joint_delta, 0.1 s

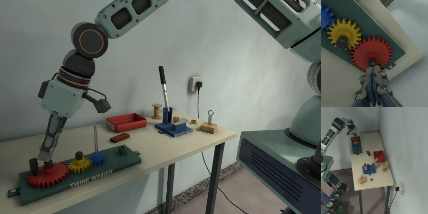R joints -49 44 36 95 -43 30 23, 181 616 80, 4 39 -92, -99 10 0, 0. Torso joints 319. Camera -257 454 316, 93 -23 -27, -23 -97 5

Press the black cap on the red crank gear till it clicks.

R522474529497528537474500
